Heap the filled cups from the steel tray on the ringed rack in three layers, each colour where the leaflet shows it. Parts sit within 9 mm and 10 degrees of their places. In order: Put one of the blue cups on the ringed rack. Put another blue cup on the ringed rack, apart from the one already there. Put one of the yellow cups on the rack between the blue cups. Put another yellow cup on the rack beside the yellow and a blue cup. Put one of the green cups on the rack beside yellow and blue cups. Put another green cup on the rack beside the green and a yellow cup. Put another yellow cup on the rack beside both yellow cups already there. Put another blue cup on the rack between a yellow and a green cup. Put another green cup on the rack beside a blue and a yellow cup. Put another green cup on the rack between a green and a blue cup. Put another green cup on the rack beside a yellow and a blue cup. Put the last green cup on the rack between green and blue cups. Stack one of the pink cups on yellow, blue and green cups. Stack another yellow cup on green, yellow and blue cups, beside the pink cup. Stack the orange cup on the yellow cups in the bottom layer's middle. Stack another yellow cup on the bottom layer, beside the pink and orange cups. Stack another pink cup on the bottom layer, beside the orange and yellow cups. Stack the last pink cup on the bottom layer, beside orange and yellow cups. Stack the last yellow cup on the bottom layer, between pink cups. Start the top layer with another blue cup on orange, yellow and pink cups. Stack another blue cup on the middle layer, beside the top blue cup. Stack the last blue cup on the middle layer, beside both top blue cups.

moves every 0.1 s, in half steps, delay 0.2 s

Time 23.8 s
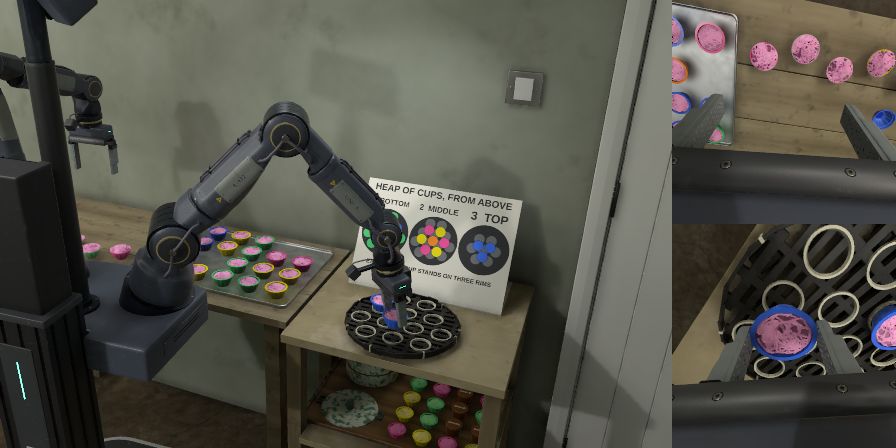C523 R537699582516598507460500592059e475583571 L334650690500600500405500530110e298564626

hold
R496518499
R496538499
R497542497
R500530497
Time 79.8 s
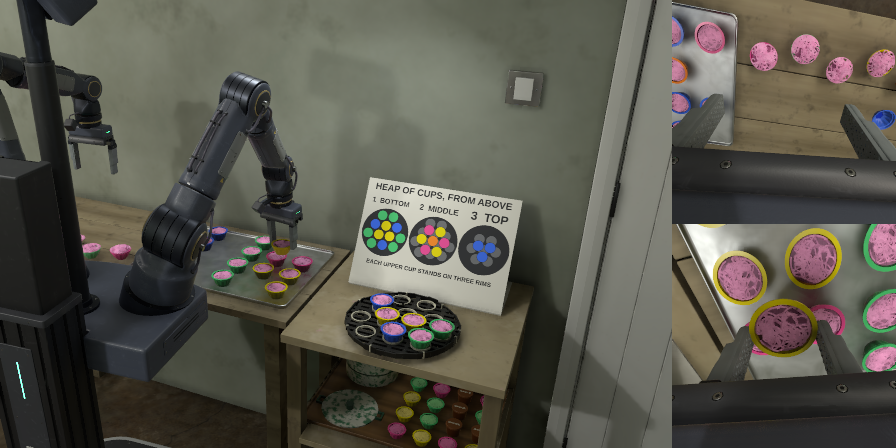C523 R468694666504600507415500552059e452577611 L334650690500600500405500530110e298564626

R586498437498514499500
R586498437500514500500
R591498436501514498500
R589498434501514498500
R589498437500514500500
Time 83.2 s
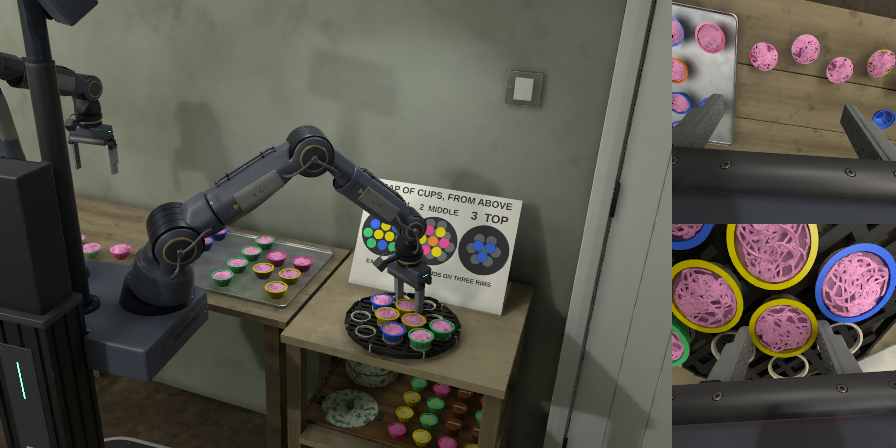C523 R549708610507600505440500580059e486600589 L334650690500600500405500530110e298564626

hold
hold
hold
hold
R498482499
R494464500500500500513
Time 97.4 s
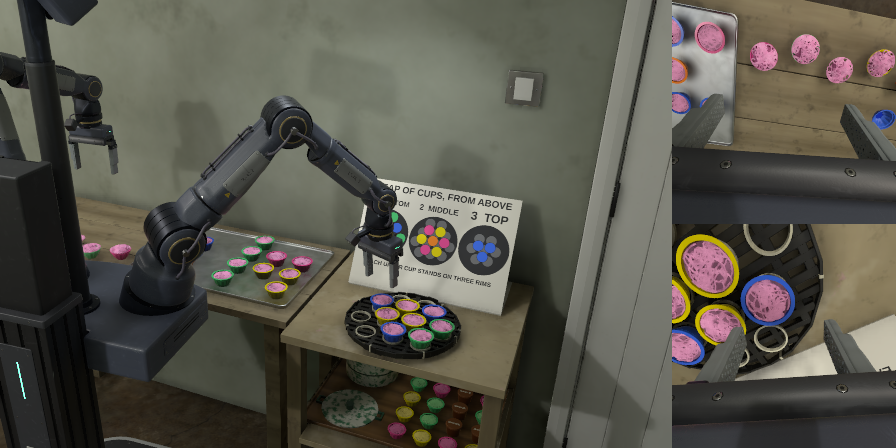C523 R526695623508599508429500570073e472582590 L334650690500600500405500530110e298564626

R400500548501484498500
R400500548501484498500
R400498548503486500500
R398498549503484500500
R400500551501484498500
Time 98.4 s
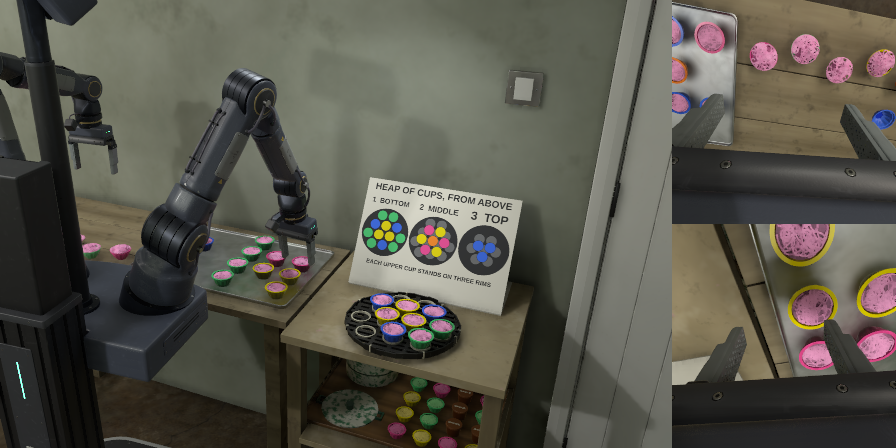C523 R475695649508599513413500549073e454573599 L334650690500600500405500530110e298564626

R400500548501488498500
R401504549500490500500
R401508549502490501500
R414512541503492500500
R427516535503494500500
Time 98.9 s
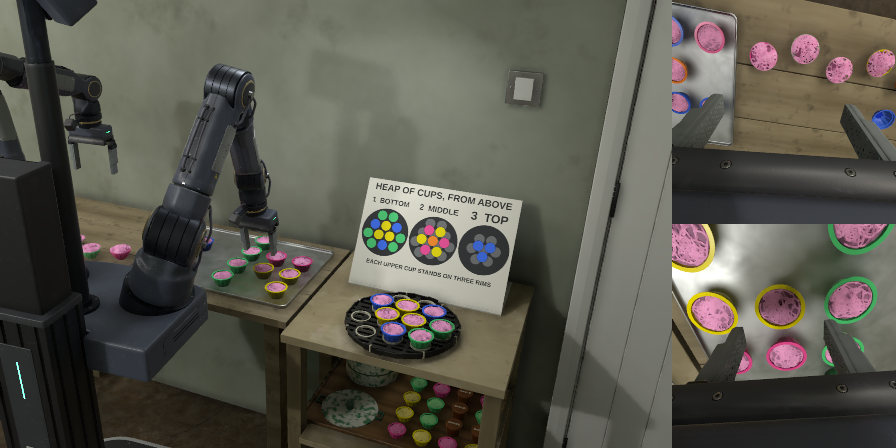C523 R446696664507599515407500538073e440573612 L334650690500600500405500530110e298564626

R449522525502494501500
R468526515
R486516504
R496504499
hold
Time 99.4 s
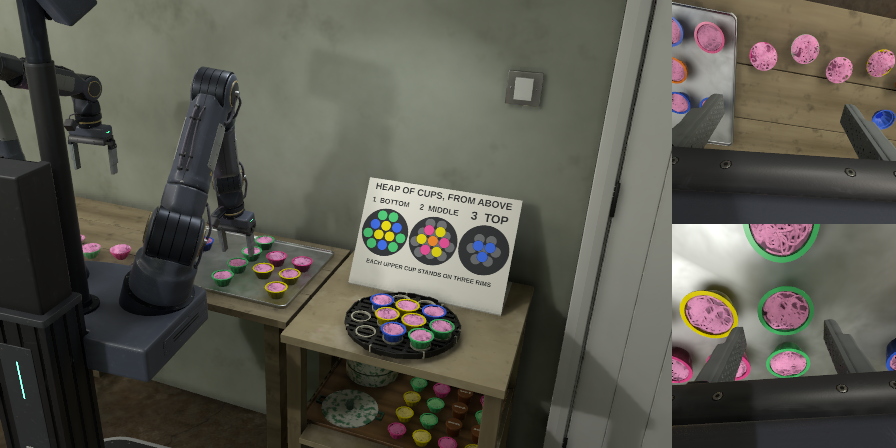C523 R434702670506599516406500534073e432575621 L334650690500600500405500530110e298564626

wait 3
R501500498
hold
R501500498
hold
hold
R501522498
R498542499
R498544499
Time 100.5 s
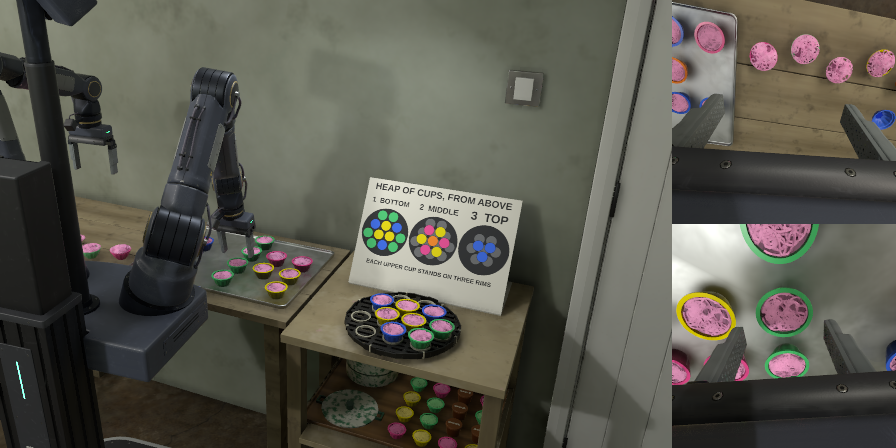C523 R434702670506598517406500534073e432576621 L334650690500600500405500530110e298564626

R500530497
R501516496
hold
hold
R500498500500500500483
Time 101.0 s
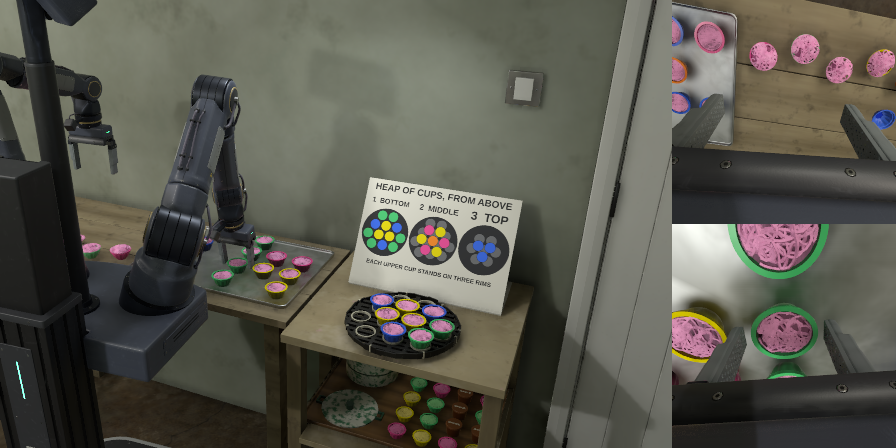C523 R433711670506598517406500534073e431581628 L334650690500600500405500530110e298564626

hold
hold
hold
hold
hold
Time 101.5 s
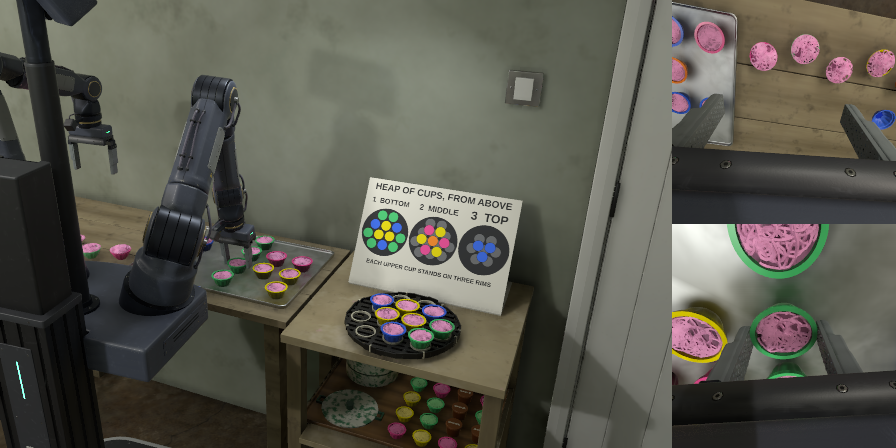C523 R433711670506598516406500534059e431581628 L334650690500600500405500530110e298564626

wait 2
R500482497
R501464496
R512444492
R530436487500502500500
R558442476500504500500
R583456466500506500500
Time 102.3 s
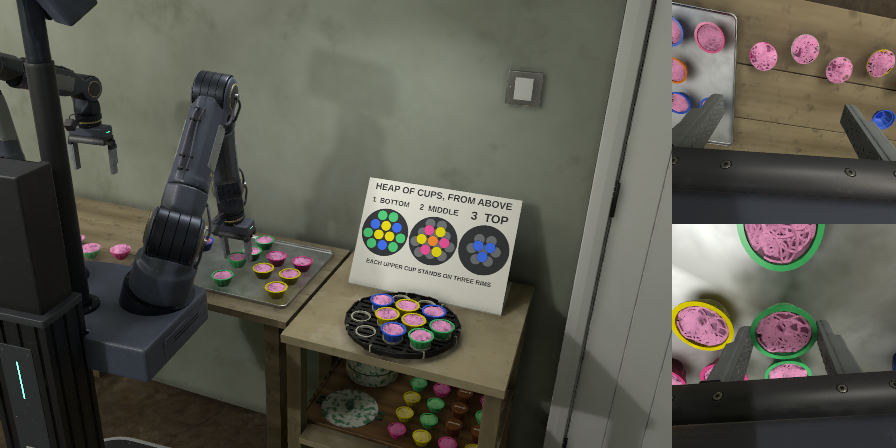C523 R434704669506598517406500534059e432577623 L333650690500600500405500530110e298564626

R598472461498506499500
R601486458498506499500
R605492459500508500500
R606496457500508500500
R603498458500508500500
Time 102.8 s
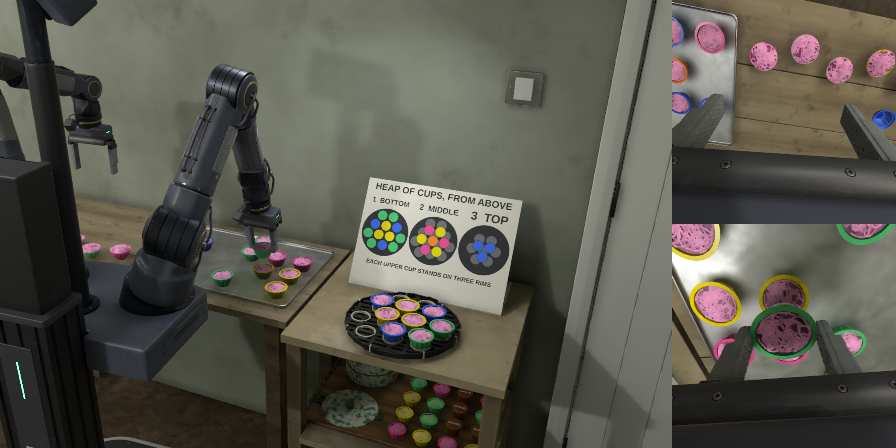C523 R458694660507599516408500539059e448572605 L334650690500600500405500530110e298564626

R601498458501510498500
R603496458501510498500
R603496458500510500500
R606496457498510499500
R602498459498508499500
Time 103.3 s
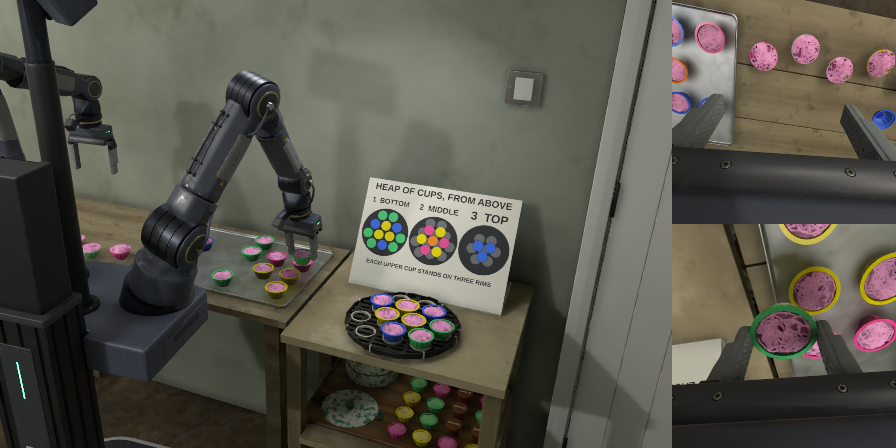C523 R483694650508598516411500546059e457574598 L334650690500600500405500530110e298564626

R602498459500508500500
R603498458501508498500
R605496456501508498500
R602496459500508500500
R601500461500508500500
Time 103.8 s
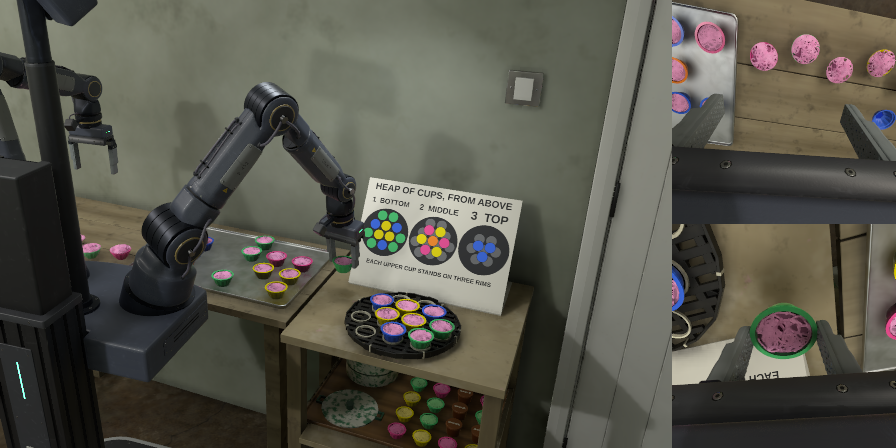C523 R514693638509598515415500553059e469581591 L334650690500600500405500530110e298564626

R599504459501506498500
R590508461500504497500
R576512468500504497500
R552518479
R532520485500502500500
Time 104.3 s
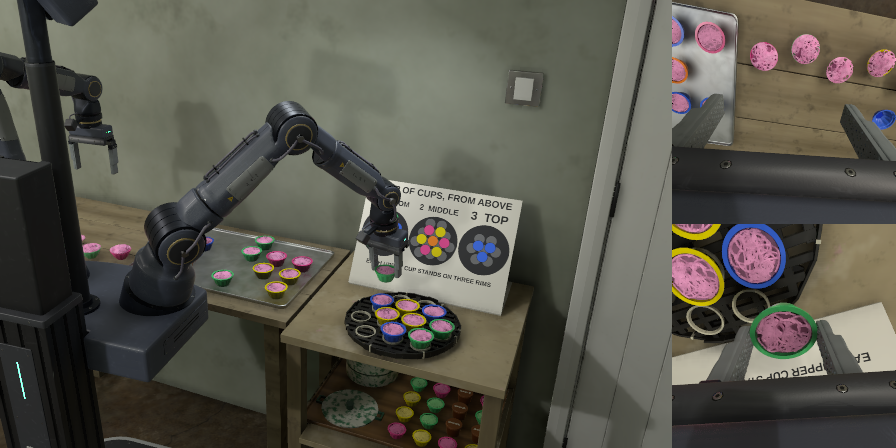C523 R540695628510598514418500558059e480591589 L334650690500600500405500530110e298564626

R514514493
hold
hold
R498496499
R498500499
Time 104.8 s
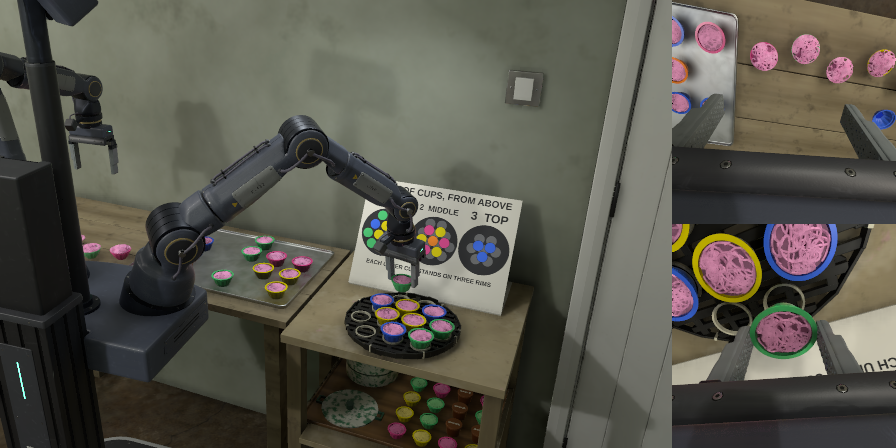C523 R546698626510599514419500559059e483595589 L334650690500600500405500530110e298564626

R498518499
R497536500
R497538500
R498530499
R498518499
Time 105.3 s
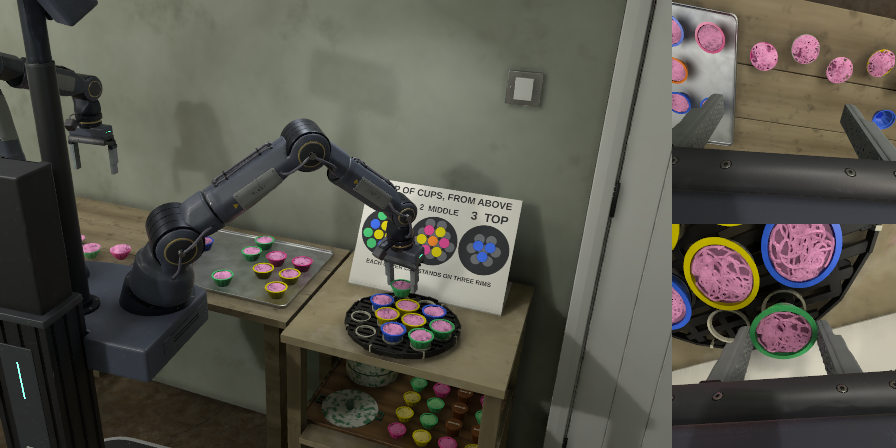C523 R546705626510598514419500559059e485598590 L334650690500600500405500530110e298564626

R498510499500500500511
R498502499
R498500499
hold
hold
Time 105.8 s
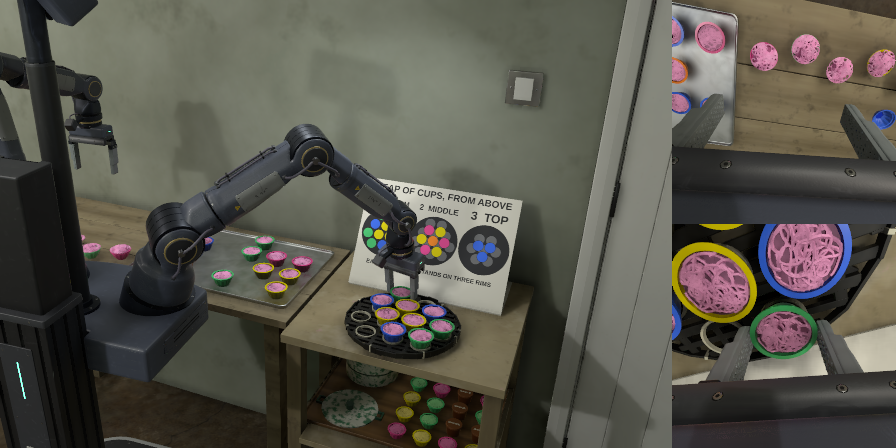C523 R546708626510599514419500559070e486600591 L334650690500600500405500530110e298564626

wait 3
R496496499
hold
hold
R498498499
hold
R498496499
R498480499
R496464499500500500503
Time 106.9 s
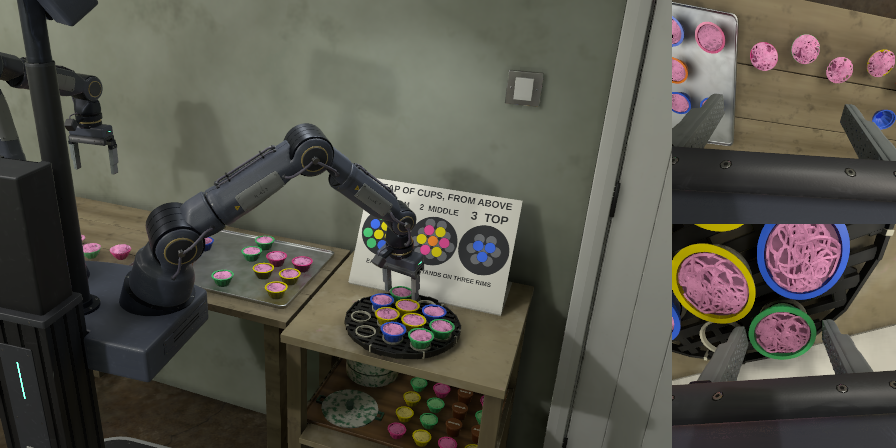C523 R546708626510599514419500559070e485600591 L334650690500600500405500530110e298564626

R483448507
R466442518500498500500
R440452535500496500500
R418472548499496502500
R405486558499496502500
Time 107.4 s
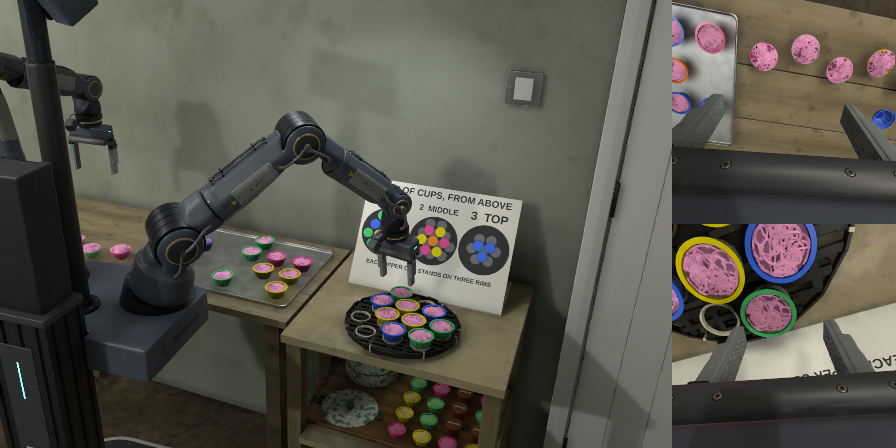C523 R541697629510598514419500558073e481593590 L334650690500600500405500530110e298564626

R402492558497494500500
R402496558499494502500
R402500558499494502500
R402500558497492503500
R402500558497492503500
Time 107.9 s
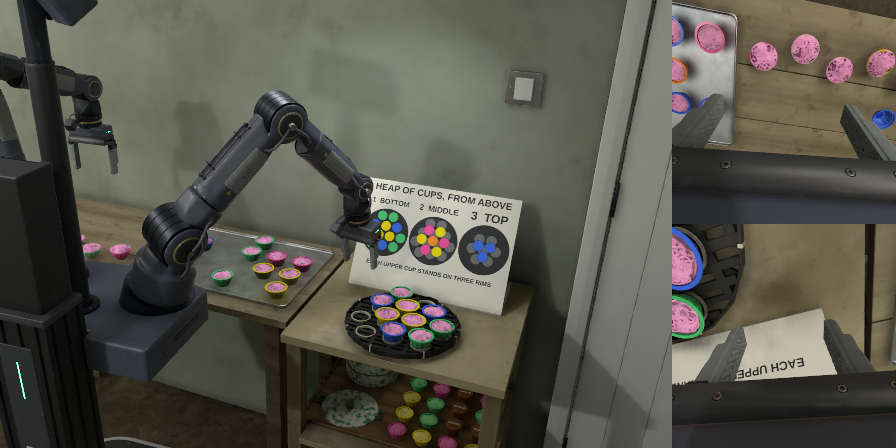C523 R514695645509599513416500554073e469583597 L334650690500600500405500530110e298564626

R406500556499492502500
R403500556499492502500
R403500556496492502500
R406500556496492502500
R402502558499492502500
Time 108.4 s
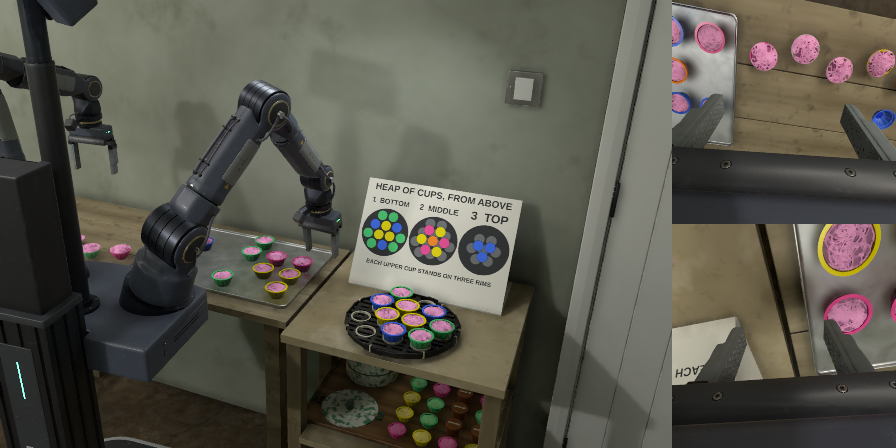C523 R489695661506599511412500548073e460580607 L334650690500600500405500530110e298564626

R403500556499494502500
R403500556499494502500
R405502558499494502500
R407504554499494502500
R407508555499494502500
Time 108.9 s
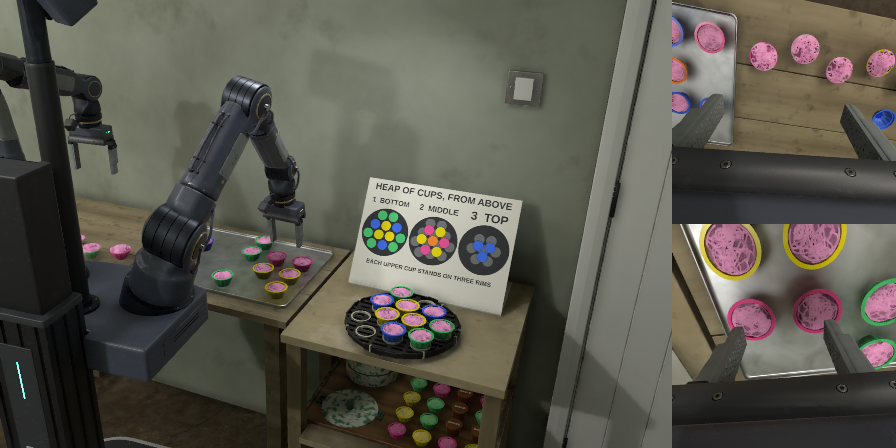C523 R463696676505599509409501542073e448580618 L334650690500600500405500530110e298564626

R416512551e466520545
R431518543499496502500
R451524529
R470526516
R488514505
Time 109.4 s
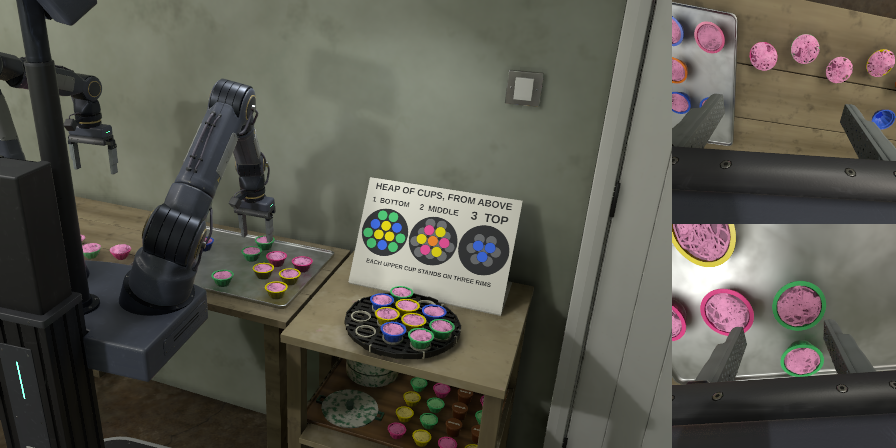C523 R443700689504600507408500539073e440585630 L334650690500600500405500530110e298564626

hold
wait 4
R501500498
hold
R501500498
hold
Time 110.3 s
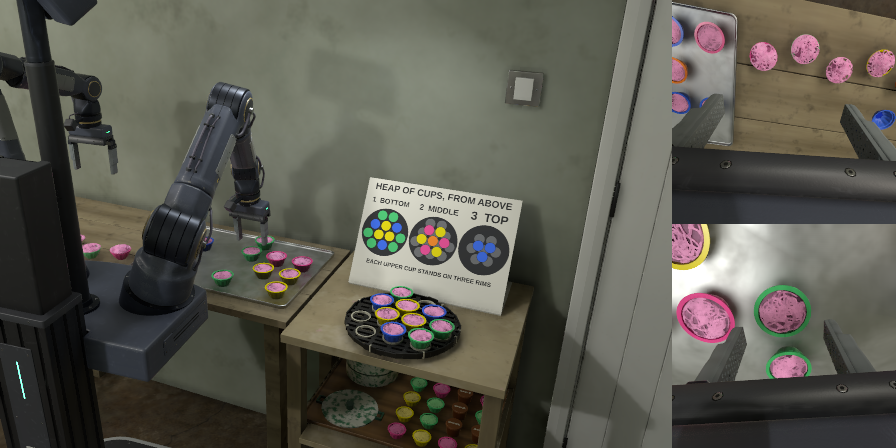C523 R442702690503600508408500538073e439587631 L334650690500600500405500530110e298564626

hold
R501520498
R503540497
R503542497
R500528497
R500514497
hold
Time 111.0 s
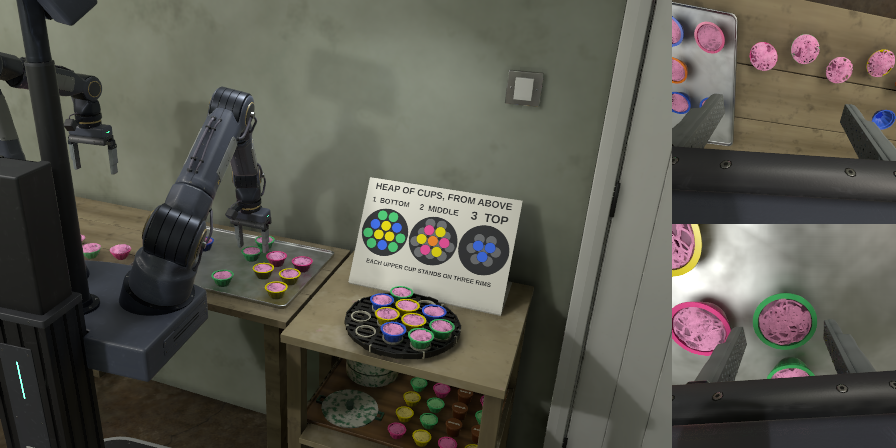C523 R442709690503600508408500538073e439591635 L334650690500600500405500530110e298564626

hold
R498498499500500500483
hold
hold
hold
R501500498
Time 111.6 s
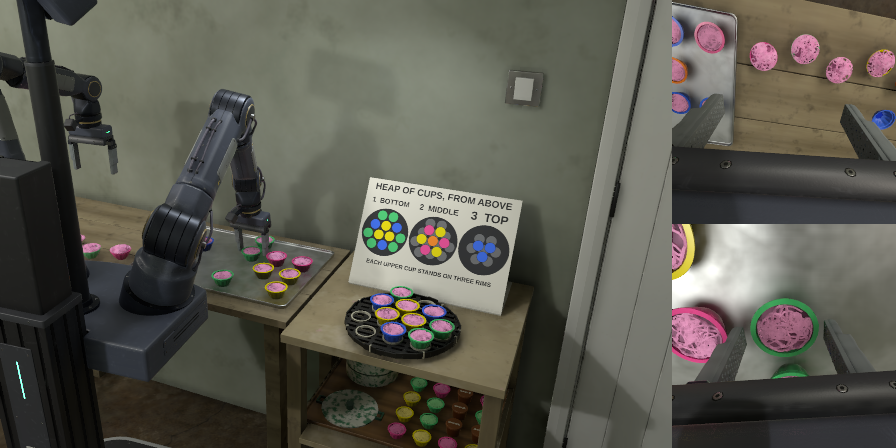C523 R442711690503600508408500538069e439591635 L334650690500600500405500530110e298564626

hold
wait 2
R498484499
R501466498
R509446492
R524438481500502500500
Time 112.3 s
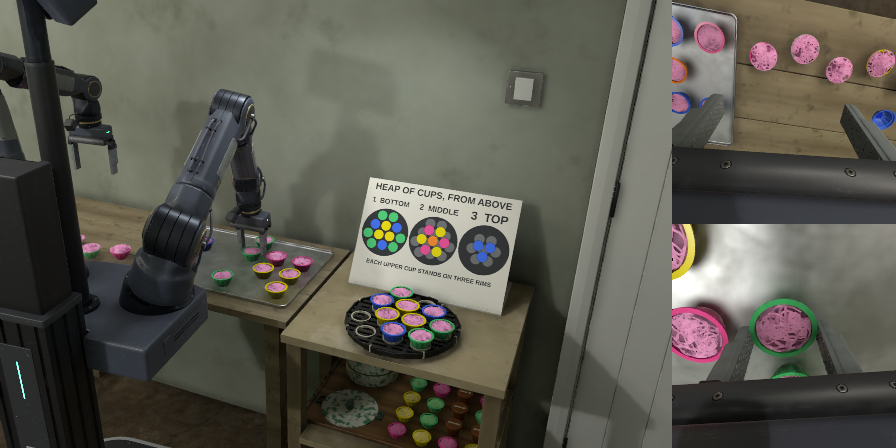C523 R442709690503600508408500538059e439589634 L334650690500600500405500530110e298564626

R550440470500506500500
R575454457500508500500
R590472446500510500500
R593484445500510500500
R594492444500510500500
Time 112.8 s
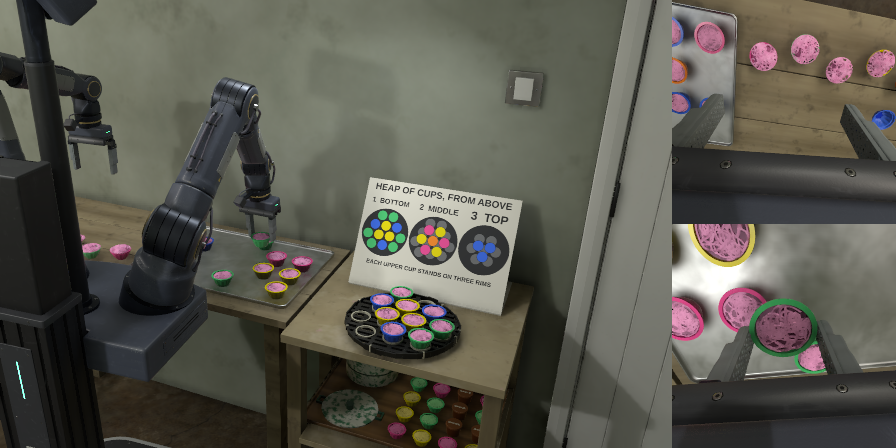C523 R454695683504600508409500542059e446581621 L334650690500600500405500530110e298564626

R593496446500512500500
R590498446500512500500
R590498446500512500500
R593498446500514500500
R593496446500514497500
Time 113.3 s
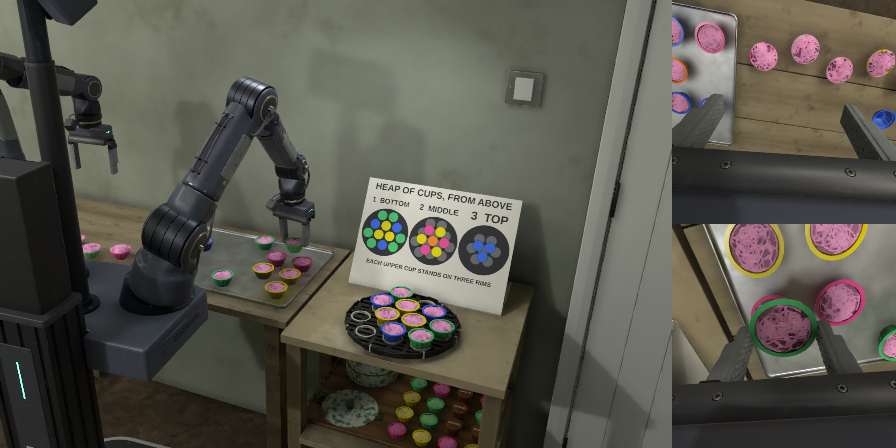C523 R479694668504600508414500551059e457580611 L334650690500600500405500530110e298564626

R594496444500514497500
R591498444500514500500
R594498444500514500500
R594498444500514500500
R593496446500514500500
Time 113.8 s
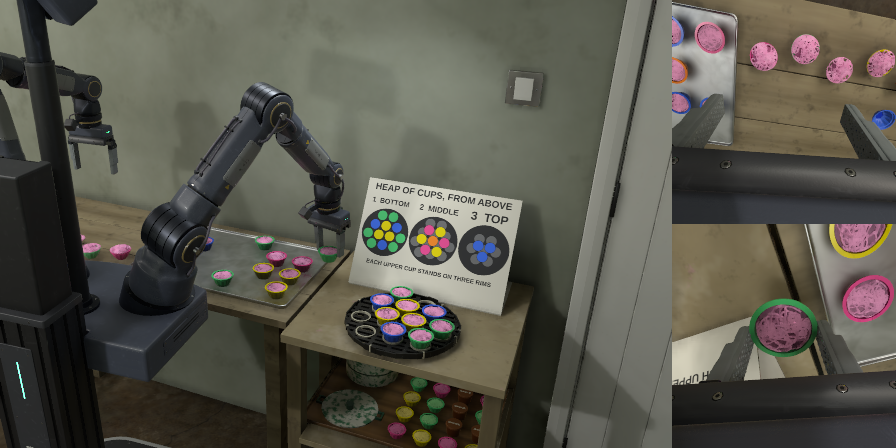C523 R501694655505600507421500561059e464582605 L334650690500600500405500530110e298564626

R591496447501514498500
R591498444501514498500
R591498444498512499500
R591498447498510499500
R593498446500510500500
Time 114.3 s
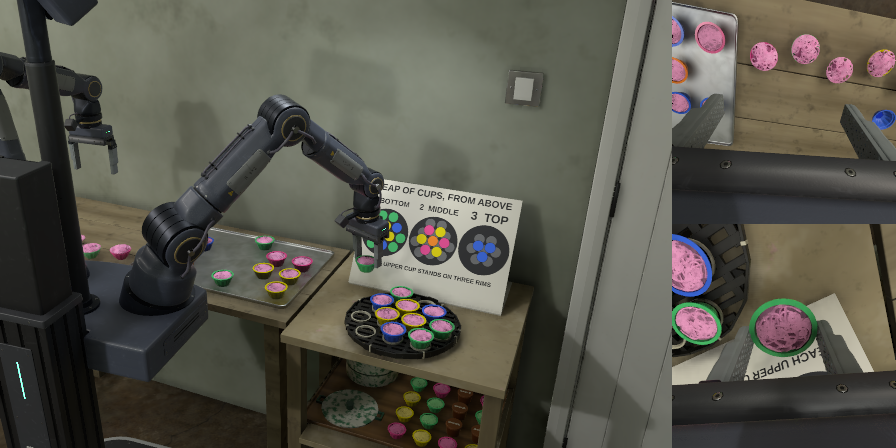C523 R529693639506600507430500572059e475589599 L334650690500600500405500530110e298564626

R590500446501510498500
R590502446501510498500
R580508451500508500500
R567514460498506499500
R546518471
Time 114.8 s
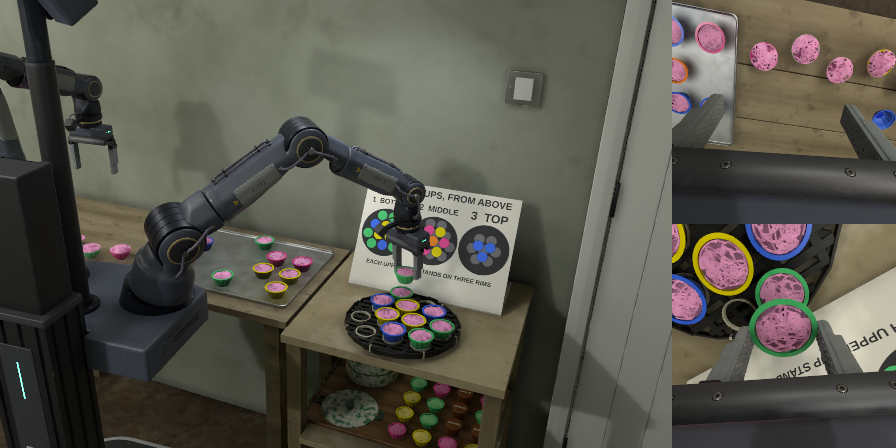C523 R553694625506600506437500578059e486602595 L334650690500600500405500530110e298564626

R529520482501502498500
R512512492
hold
hold
hold
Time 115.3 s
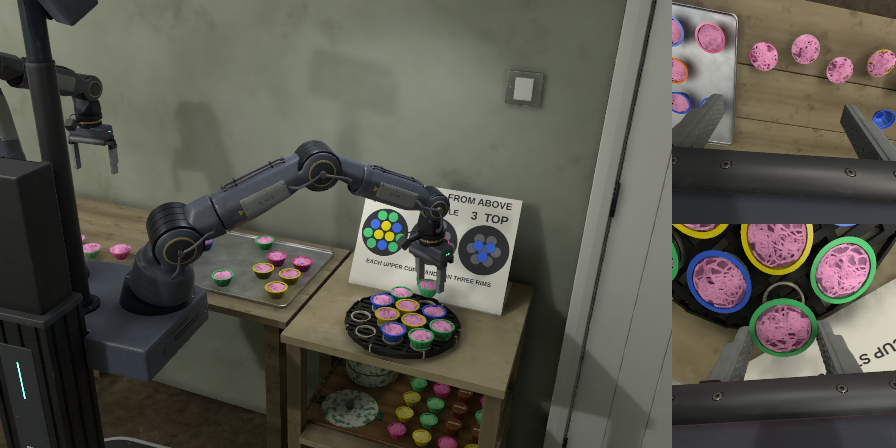C523 R563699620507600506439500579059e490610594 L334650690500600500405500530110e298564626

hold
hold
hold
R496496499
hold
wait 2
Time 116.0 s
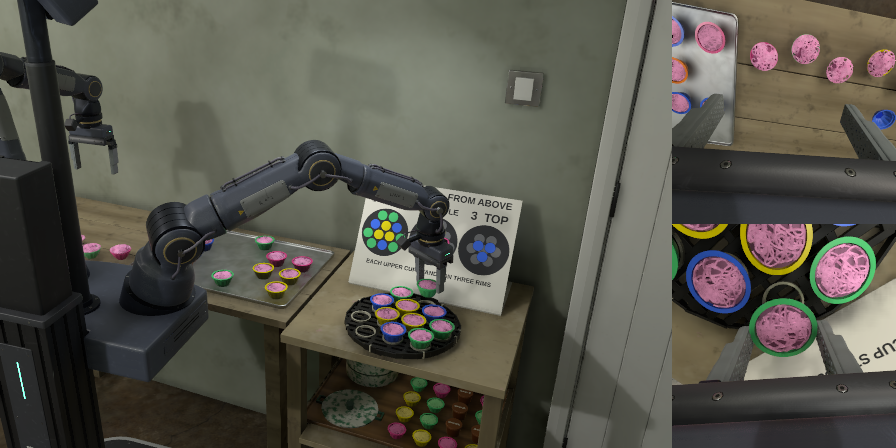C523 R563698620507600506439500579059e490610594 L334650690500600500405500530110e298564626

R498518499
R498538499
R498542499
R498530499
R498518499
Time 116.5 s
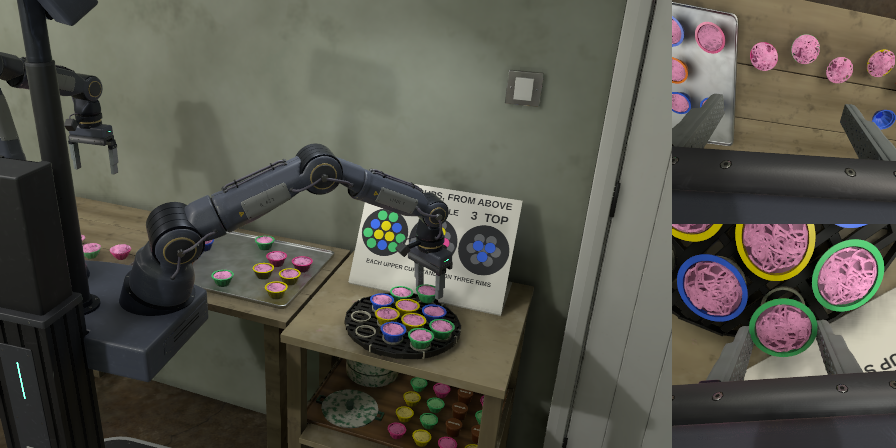C523 R563704620507600506439500579059e491612594 L334650690500600500405500530110e298564626

R498510499500500500510
R498504499500500500506
hold
hold
hold
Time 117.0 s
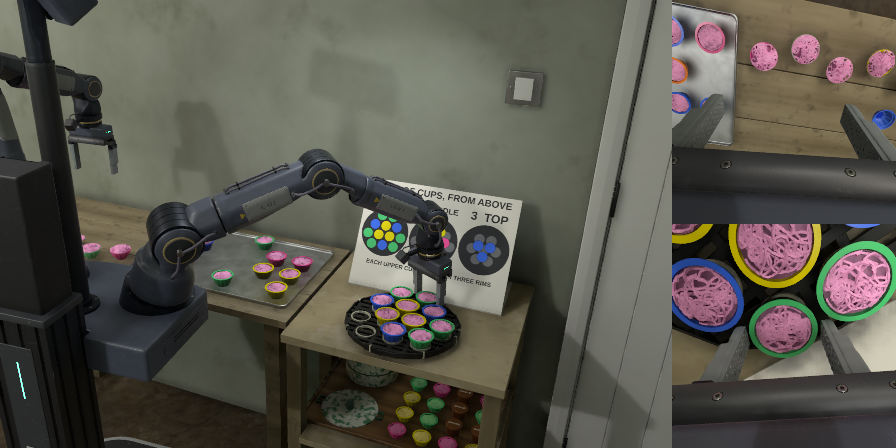C523 R563708620507600506439500579069e492615595 L334650690500600500405500530110e298564626

hold
R497496500
hold
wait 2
R498482499
R496464499500500500513
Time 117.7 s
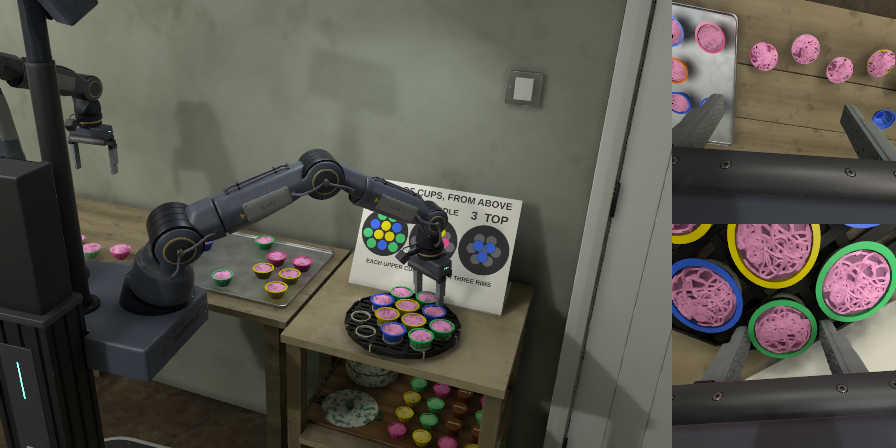C523 R563708620507600506439500579065e492615595 L334650690500600500405500530110e298564626

R483448501
R465440507500498500500
R436450513500494500500
R409468519500492500500
R394482521500492500500
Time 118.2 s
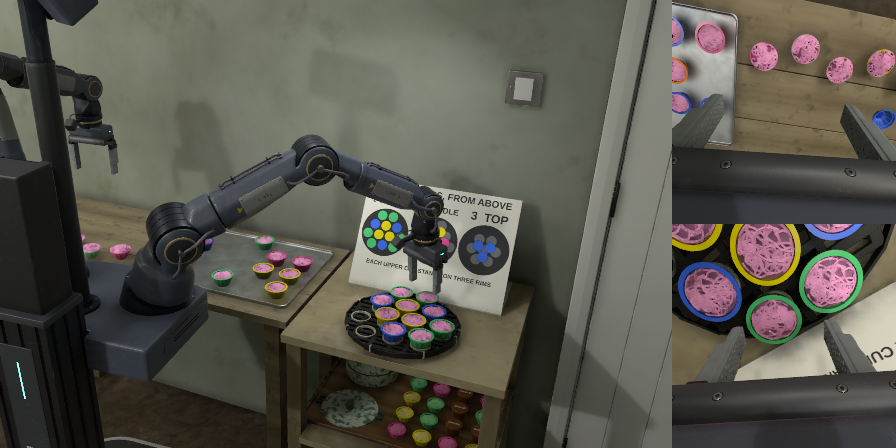C523 R556697622507600506437500578078e486602594 L334650690500600500405500530110e298564626

R394492521500492500500
R394498521500490500500
R394498521500490500500
R394498521499490502500
R392500523499488502500
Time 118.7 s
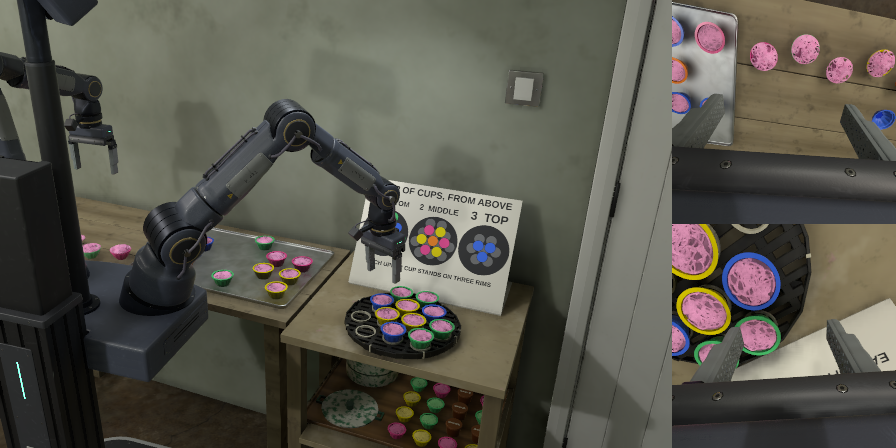C523 R531695627507600506432500573078e475587593 L334650690500600500405500530110e298564626

R394500521500486500500
R394500521502486501500
R392500523502486501500
R394500521499488502500
R395500520499488502500
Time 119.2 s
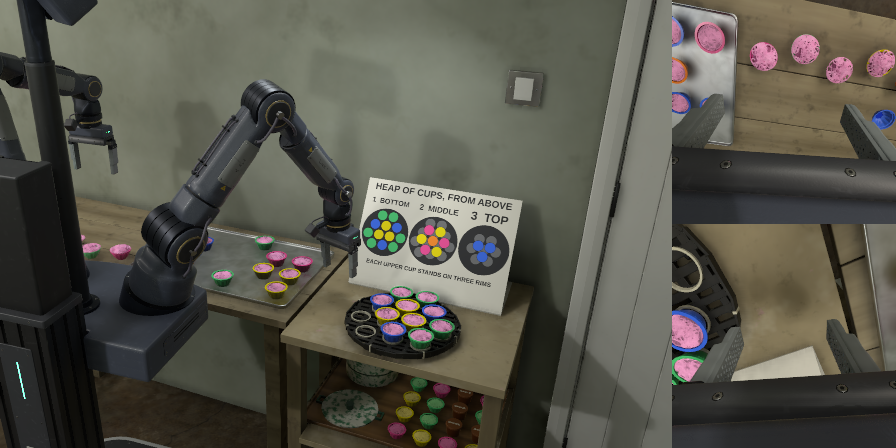C523 R502695633506600507424500565078e464577593 L334650690500600500405500530110e298564626

R394500521500486500500
R395500523500486500500
R392500523500488500500
R395500523500488500500
R394500521500488500500
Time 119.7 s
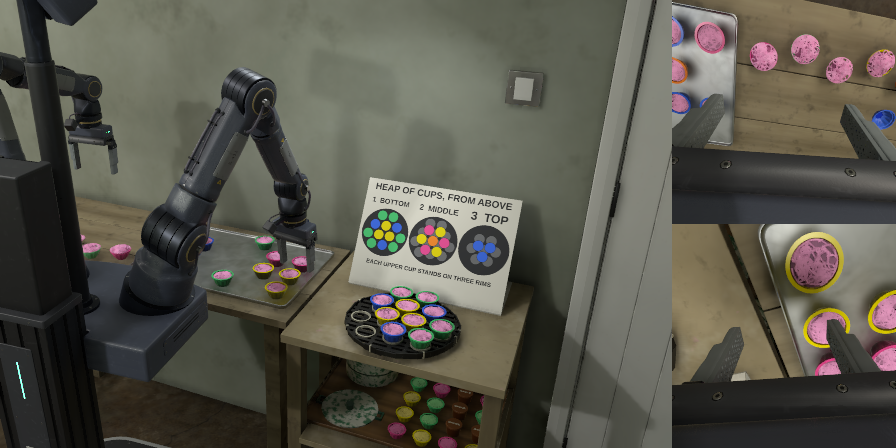C523 R472695640505600507416501554078e452571597 L334650690500600500405500530110e298564626

R392500520500488503500
R394502521502490501500
R397504521500490500500
R397508521500492500500
R408514518499494502500
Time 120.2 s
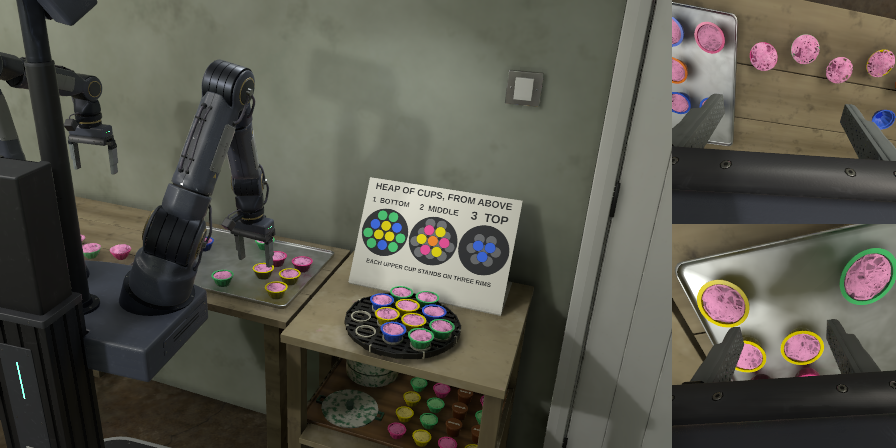C523 R446696646505600508411501546078e443569603 L334650690500600500405500530110e298564626

R420518515502494501500e459510541
R448522511502496501500e471514536
R470524503
R487516502
hold
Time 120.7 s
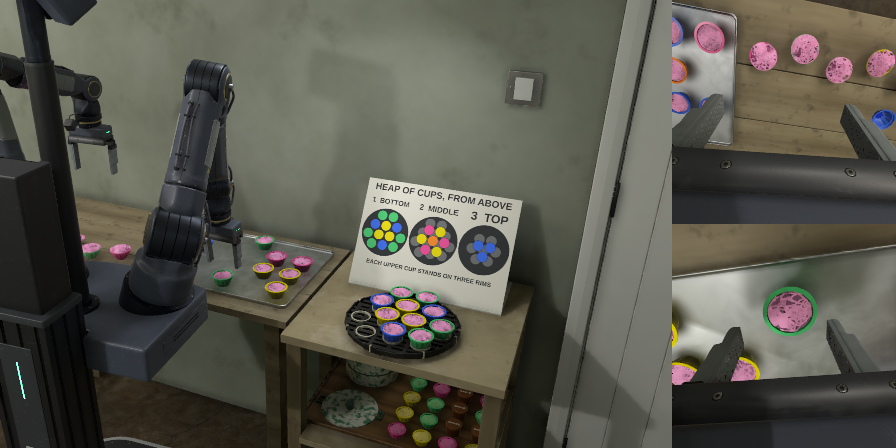C523 R426701650504600508409500542078e429571615 L333650690500600500405500530110e298564626

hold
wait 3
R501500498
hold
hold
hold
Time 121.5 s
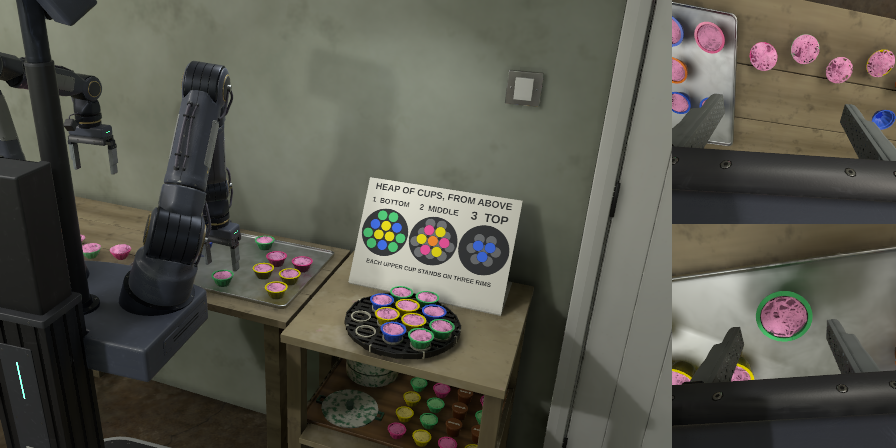C523 R426702650504600508409500542078e429572616 L334650690500600500405500530110e298564626

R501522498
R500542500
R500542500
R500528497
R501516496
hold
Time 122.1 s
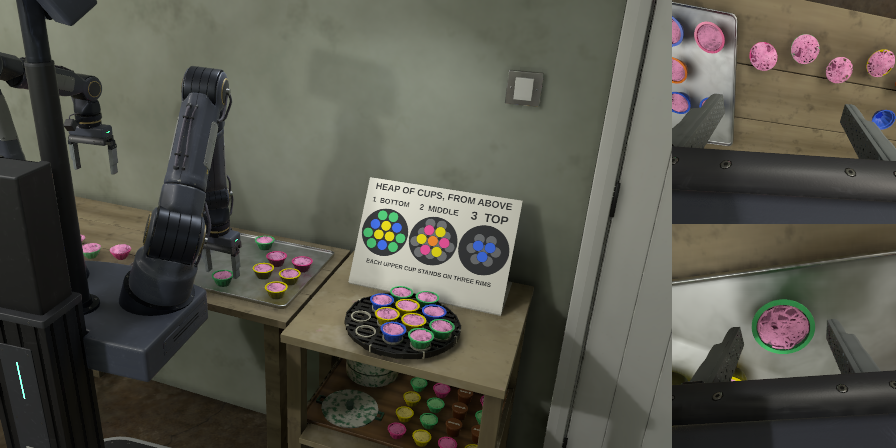C523 R426710651504600508409500542078e426577624 L333650690500600500405500530110e298564626

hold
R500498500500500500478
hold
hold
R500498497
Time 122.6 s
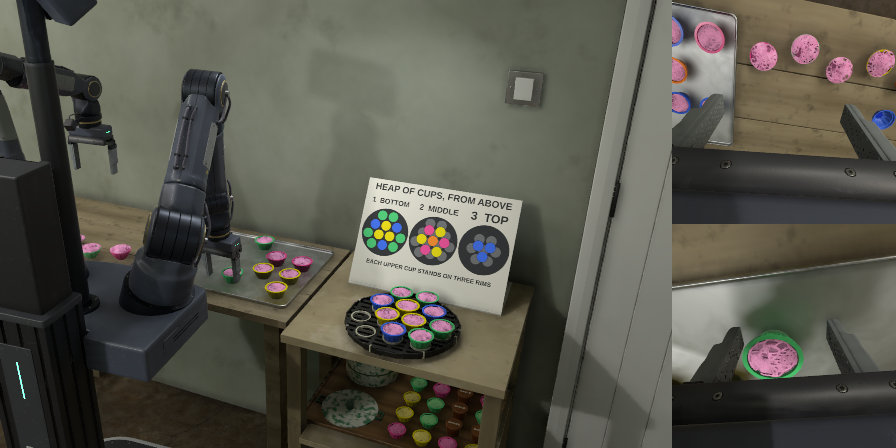C523 R426711651504600508409500542078e426577625 L333650690500600500405500530110e298564626

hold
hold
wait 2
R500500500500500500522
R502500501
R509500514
